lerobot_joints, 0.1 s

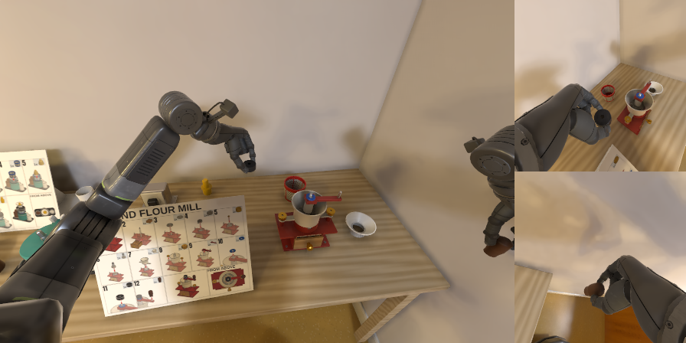R joints 104 56 -104 96 72 -115 121, 443 -413 303, -15 0 -99, 0 -100 0, 13, tips 15 27 124, 15 64 125, 6 45 63, -10 42 56, -22 41 51. L joints 56 37 -30 103 63 -86 40, 521 154 348, -7 -41 -91, -99 17 0, 18, tips 15 -24 124, 15 -69 126, 7 -45 63, -10 -43 56, -22 -42 51. Torso joints 349. Base. Camera 81 20 693, 75 19 -63, 24 -97 0
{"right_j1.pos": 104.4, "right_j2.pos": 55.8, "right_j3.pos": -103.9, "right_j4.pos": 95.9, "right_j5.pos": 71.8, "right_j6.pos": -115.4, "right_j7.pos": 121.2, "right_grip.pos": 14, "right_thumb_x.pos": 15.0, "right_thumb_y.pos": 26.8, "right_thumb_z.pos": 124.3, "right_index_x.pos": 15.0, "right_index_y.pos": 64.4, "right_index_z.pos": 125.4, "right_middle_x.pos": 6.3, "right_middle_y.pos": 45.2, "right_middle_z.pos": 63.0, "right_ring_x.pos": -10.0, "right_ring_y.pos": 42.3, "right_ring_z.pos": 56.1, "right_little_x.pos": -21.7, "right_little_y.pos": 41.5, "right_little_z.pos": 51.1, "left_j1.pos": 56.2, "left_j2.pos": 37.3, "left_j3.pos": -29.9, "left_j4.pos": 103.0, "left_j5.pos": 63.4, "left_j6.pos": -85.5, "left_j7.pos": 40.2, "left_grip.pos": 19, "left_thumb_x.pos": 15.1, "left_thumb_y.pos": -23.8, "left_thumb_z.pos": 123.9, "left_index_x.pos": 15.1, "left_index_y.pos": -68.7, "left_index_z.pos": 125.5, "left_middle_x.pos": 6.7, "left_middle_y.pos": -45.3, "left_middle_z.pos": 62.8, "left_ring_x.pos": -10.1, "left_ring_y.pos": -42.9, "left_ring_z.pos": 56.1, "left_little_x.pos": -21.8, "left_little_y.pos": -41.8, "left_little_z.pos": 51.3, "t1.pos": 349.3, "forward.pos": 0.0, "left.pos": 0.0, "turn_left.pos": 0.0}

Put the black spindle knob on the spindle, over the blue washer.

{"right_j1.pos": 104.4, "right_j2.pos": 55.8, "right_j3.pos": -103.9, "right_j4.pos": 96.0, "right_j5.pos": 71.8, "right_j6.pos": -115.4, "right_j7.pos": 121.2, "right_grip.pos": 0, "right_thumb_x.pos": 16.7, "right_thumb_y.pos": 42.0, "right_thumb_z.pos": 120.4, "right_index_x.pos": 17.1, "right_index_y.pos": 50.1, "right_index_z.pos": 121.2, "right_middle_x.pos": 6.3, "right_middle_y.pos": 45.3, "right_middle_z.pos": 63.1, "right_ring_x.pos": -10.5, "right_ring_y.pos": 41.8, "right_ring_z.pos": 56.4, "right_little_x.pos": -21.0, "right_little_y.pos": 40.6, "right_little_z.pos": 51.9, "left_j1.pos": 56.2, "left_j2.pos": 36.3, "left_j3.pos": -30.7, "left_j4.pos": 102.5, "left_j5.pos": 62.4, "left_j6.pos": -85.1, "left_j7.pos": 40.5, "left_grip.pos": 3, "left_thumb_x.pos": 16.2, "left_thumb_y.pos": -34.8, "left_thumb_z.pos": 121.4, "left_index_x.pos": 16.2, "left_index_y.pos": -57.4, "left_index_z.pos": 122.3, "left_middle_x.pos": 6.7, "left_middle_y.pos": -44.6, "left_middle_z.pos": 62.4, "left_ring_x.pos": -10.4, "left_ring_y.pos": -42.3, "left_ring_z.pos": 56.3, "left_little_x.pos": -21.2, "left_little_y.pos": -40.9, "left_little_z.pos": 51.9, "t1.pos": 349.3, "forward.pos": 0.0, "left.pos": 0.0, "turn_left.pos": 0.0}
